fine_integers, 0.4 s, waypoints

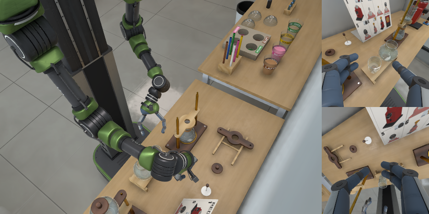R 592 -62 290, -2 16 -99, -15 -98 -15, 26, tips 0 -22 145, 12 21 147, -12 21 147. L 328 3 217, 64 -50 -58, -61 -79 0, 78, tips 0 48 145, 12 -47 147, -12 -47 146. Base. Camera 854 -381 1286, -45 39 -80, 71 70 -6
59161,-6245,28996,-29748,2172,495,2569,0,-2200,14526,1151,2079,14668,-1152,2079,14668,32802,340,21709,24146,-8293,12461,7755,0,4808,14541,1151,-4654,14654,-1152,-4660,14648,0,0,0

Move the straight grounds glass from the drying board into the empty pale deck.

59144,-6220,21075,-29747,2172,496,2605,0,-2225,14533,1152,2067,14678,-1151,2067,14678,33444,-264,13113,24131,-8140,12526,7786,0,4834,14540,1152,-4688,14654,-1151,-4695,14648,0,-5,-3
